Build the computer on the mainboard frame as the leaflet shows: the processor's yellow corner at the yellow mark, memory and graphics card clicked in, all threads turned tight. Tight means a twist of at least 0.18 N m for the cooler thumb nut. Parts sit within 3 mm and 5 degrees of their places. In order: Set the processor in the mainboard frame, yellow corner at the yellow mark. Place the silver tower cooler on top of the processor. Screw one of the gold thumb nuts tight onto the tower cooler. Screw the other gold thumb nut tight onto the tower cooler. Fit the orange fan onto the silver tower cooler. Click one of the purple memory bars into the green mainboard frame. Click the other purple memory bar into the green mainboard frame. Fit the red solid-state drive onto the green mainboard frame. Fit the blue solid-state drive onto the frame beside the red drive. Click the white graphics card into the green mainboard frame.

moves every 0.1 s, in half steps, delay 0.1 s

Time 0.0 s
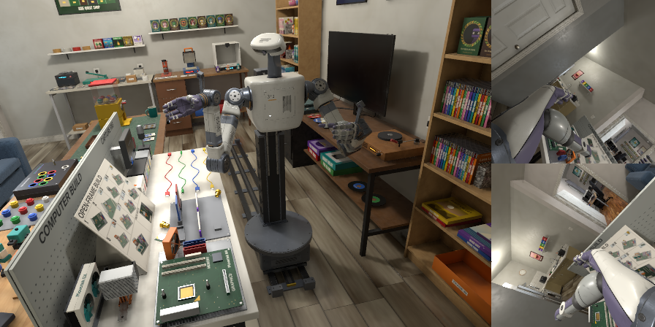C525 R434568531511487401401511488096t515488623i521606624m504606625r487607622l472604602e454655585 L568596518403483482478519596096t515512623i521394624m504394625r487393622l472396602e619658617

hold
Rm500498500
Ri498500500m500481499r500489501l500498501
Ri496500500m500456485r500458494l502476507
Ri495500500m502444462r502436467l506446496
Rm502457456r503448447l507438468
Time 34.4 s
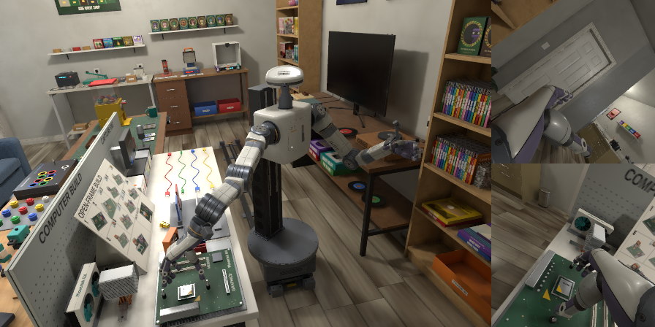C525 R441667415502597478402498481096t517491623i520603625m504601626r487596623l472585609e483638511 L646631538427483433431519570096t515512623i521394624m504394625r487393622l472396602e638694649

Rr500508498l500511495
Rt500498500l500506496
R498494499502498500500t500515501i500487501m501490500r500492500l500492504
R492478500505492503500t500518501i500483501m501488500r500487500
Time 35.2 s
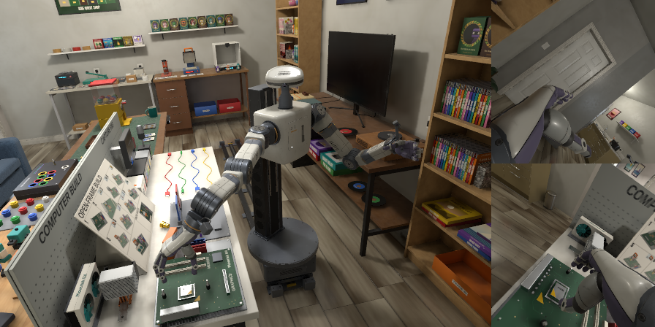C525 R437660415498599486407493464069t515505624i521589625m504589625r488590622l472589609e481627511 L646631538428483433431519570096t515512623i521394624m504394625r487393622l472396602e638694649

R454468499519448528500t500504500m500501500r500497500
R452474499516448531500t500501500m500499500r500499500
R451478502512446532500m500498500r500499500
R451482502510446533500
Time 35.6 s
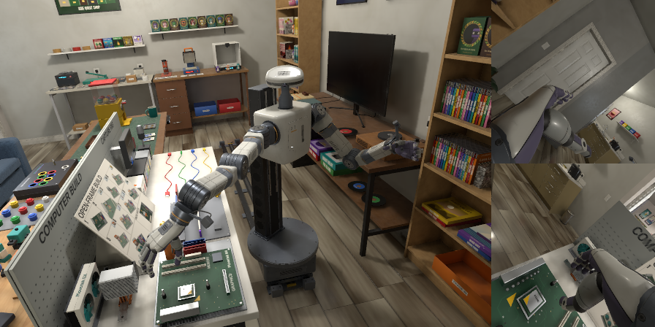C525 R429654415483598495425484435064t515508624i521586625m504588625r488587622l472588609e478628512 L646631538427483433431519570096t515512623i521394624m504394625r487393622l472396602e638694649

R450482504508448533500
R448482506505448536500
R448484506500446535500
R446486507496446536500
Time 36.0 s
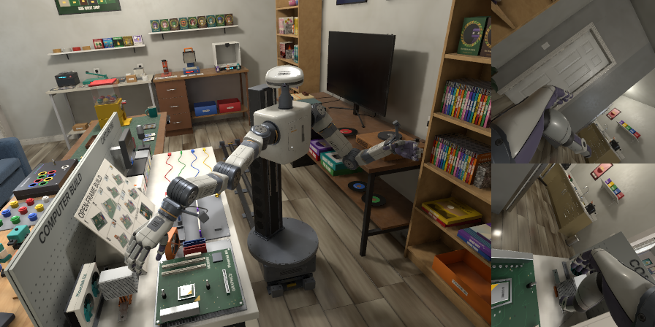C525 R418650416463592490459474412063t515508624i521586625m504586625r488587622l472589609e468639516 L646631538427483433431519570096t515512623i521394624m504394625r487393622l472396602e638694649

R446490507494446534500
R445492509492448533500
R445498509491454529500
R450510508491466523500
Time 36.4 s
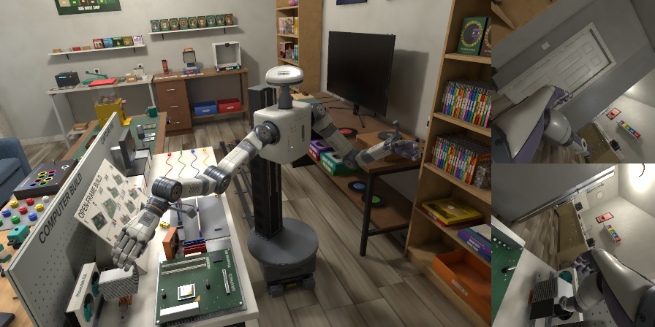C525 R407647416449581470501466406063t515508624i521586625m504586625r488587622l472589609e457646524 L646631538427483433431519570096t515512623i521394624m504394625r487393622l472396602e638694649

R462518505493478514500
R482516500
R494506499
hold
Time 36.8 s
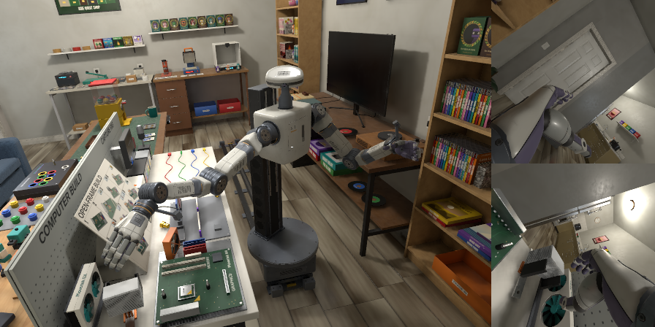C525 R399649417447573457522462410063t515508624i521586625m504586625r488587622l472589609e454648527 L646631538427483433431519570096t515512623i521394624m504394625r487393622l472396602e638694649

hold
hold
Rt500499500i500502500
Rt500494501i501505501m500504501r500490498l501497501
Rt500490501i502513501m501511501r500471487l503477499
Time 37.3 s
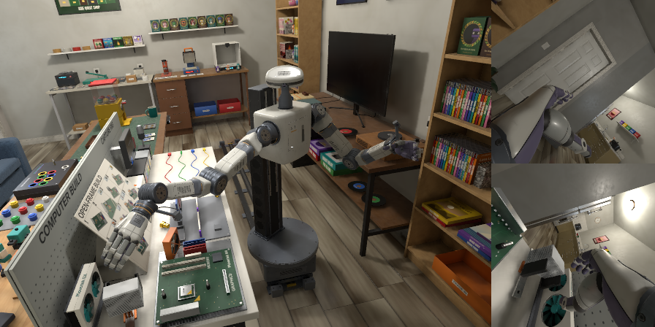C525 R399649417447573457521462410066t515506624i521588626m504587625r488585621l472588609e454648527 L646631538428483433431519570096t515512623i521394624m504394625r487393622l472396602e638694649

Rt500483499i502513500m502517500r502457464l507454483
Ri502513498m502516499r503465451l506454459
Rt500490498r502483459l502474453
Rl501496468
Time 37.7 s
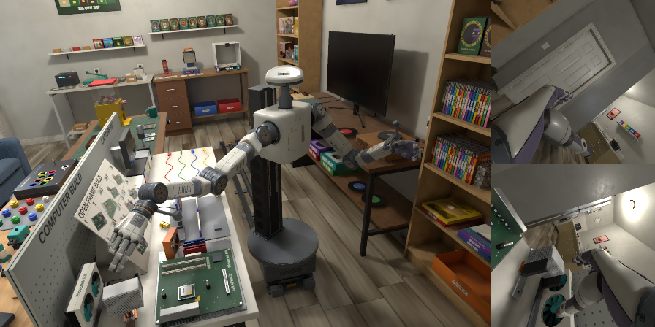C525 R399649417447573457521462410096t515489624i524604625m506605625r490540573l478536573e454648527 L646631538427483433431519570096t515512623i521394624m504394625r487393622l472396602e638694649

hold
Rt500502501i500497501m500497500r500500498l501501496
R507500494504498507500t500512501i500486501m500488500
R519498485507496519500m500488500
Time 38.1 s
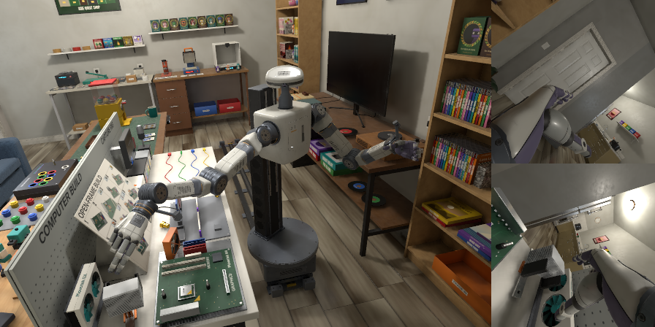C525 R399649417447573457522463410096t515489623i524604625m506604625r490540566l479539560e454648527 L646631538427483433431519570096t515512623i521394624m504394625r487393622l472396602e638694649

R529494476512492532500t500513501i500489500m500488500
R535494473515490544500i500492499m500489500
R536494471517488552500t500505499i500496500m500495500
R538498470515488554500t500502499i500496500m500495500
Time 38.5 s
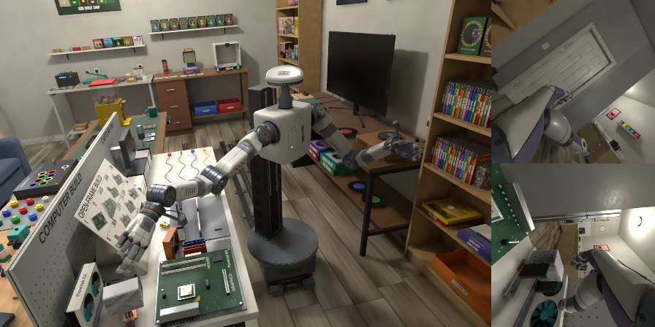C525 R405647412430559460536481409069t515504625i524587625m506588625r490540566l479539560e455646525 L646631538428483433431519570096t515512623i521394624m504394625r487393622l472396602e638694649

R538502470515488554500t500503500
R536508471513488554500t500503500
R529516476511490547500t500504500i500498500m500498500
R519524485508492533500t500500499i500500499m500499500
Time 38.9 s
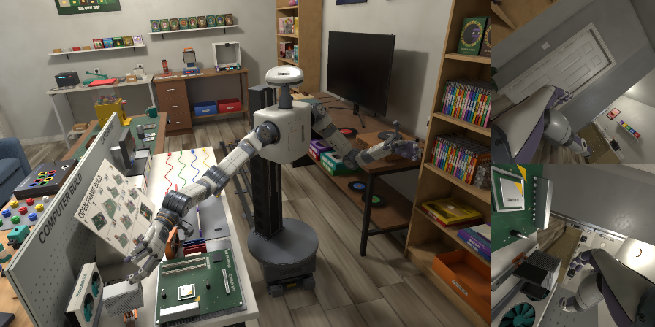C525 R411647406417536459545502411064t515507625i524585626m506586625r490540566l479539560e456647524 L646631538428483433431519570096t515512623i521394624m504394625r487393622l472396602e638694649

R510520491505494519500t500502500i500499500m500498500
Rt500501500i500501500m500501500
Rt500501500m500501500
hold
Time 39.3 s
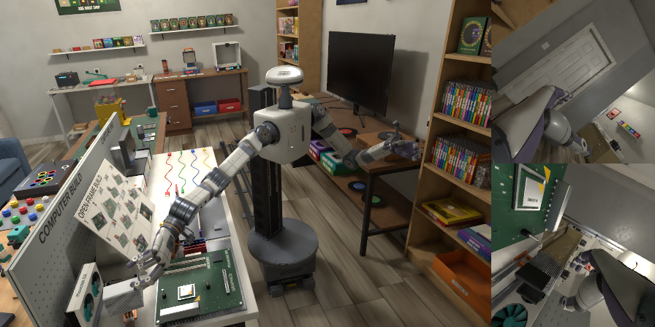C525 R413650405414527457547510413062t515509624i524585625m506585625r490540566l479539560e457649524 L646631538427483433431519570096t515512623i521394624m504394625r487393622l472396602e638694649

hold
R493514498
R486528495500502498500
R482538494
R484538492
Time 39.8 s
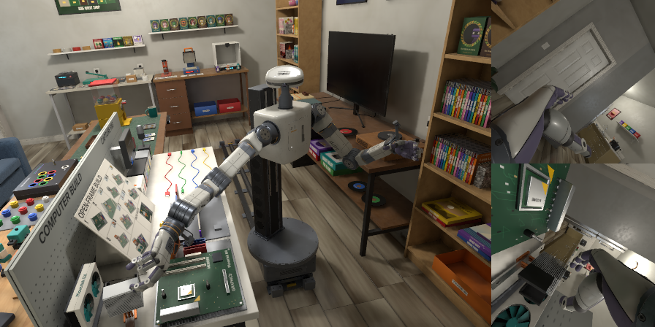C525 R411653404414528457547510412062t515508624i524585625m506585625r490540566l479539560e458649524 L646631538428483433431519570096t515512623i521394624m504394625r487393622l472396602e638694649

R486532493
R490524494
hold
R498504500
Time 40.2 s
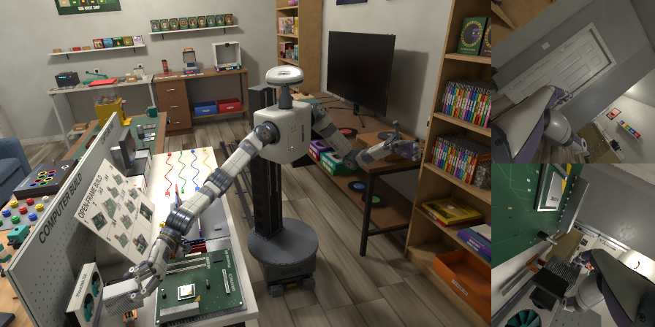C525 R408659403414528457547510412062t515508624i524585625m506585625r490540566l479539560e460648522 L646631538428483433431519570096t515512623i521394624m504394625r487393622l472396602e638694649

hold
Rt500506500i500495500m500495500
hold
Ri500495500m500495500
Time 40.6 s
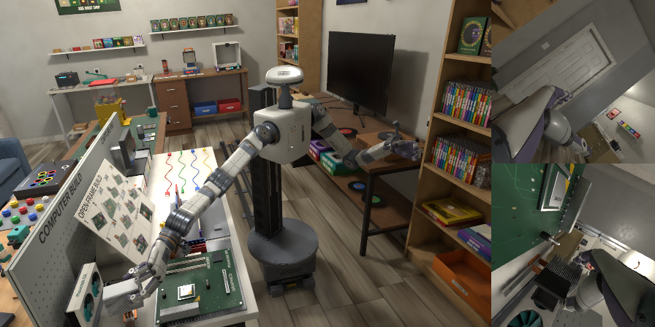C525 R408659403414528457547510412057t515511624i524583625m506583625r490540566l479539560e460648522 L646631538427483433431519570096t515512623i521394624m504394625r487393622l472396602e638694649

Rt500504500i500495500m500495500
Rt500504500i500495500m500495500
Rt500504500i500499500m500495500
Rt500504500i500501500m500495500
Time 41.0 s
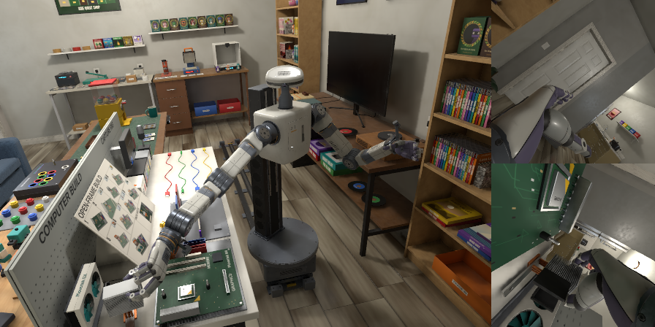C525 R408659403414528457547510412048t515516624i524578625m506578625r490540566l479539560e460648522 L646631538428483433431519570096t515512623i521394624m504394625r487393622l472396602e638694649

Rt500503500m500495500
Rt500503500m501500500
Rt500505500i500497500m500497499
Rt501518496i499490498m500491497r500500498l500501498
